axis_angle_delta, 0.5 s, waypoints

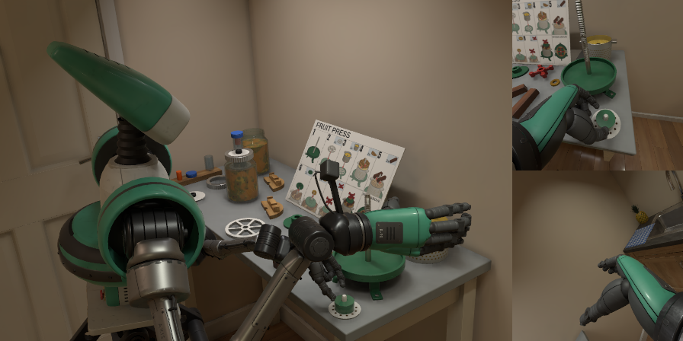R 468 -426 412, 80 58 -15, 59 -81 7, 96, tips 15 -12 123, 21 106 124, 4 106 125, -13 107 122, -28 104 102. L 446 -98 59, 36 -40 -84, -75 -66 0, 26, tips 15 -18 124, 15 -75 125, 6 -43 74, -10 -40 66, -22 -39 59. Base. Camera -12 -1136 820, 25 90 -36, 95 -29 -8

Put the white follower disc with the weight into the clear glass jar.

right position: 0.0 0.0 0.0
left position: 0.1 -0.7 1.4; rotation: 0.62 0.40 -0.67 17.5; gripper: 1.3; thumb: 0.0 -0.7 0.0; index: 0.0 1.1 0.0; middle: 0.0 0.0 -0.1; ring: 0.0 0.0 0.0; little: 0.0 0.0 0.0
base: 0.0 0.0 0.0
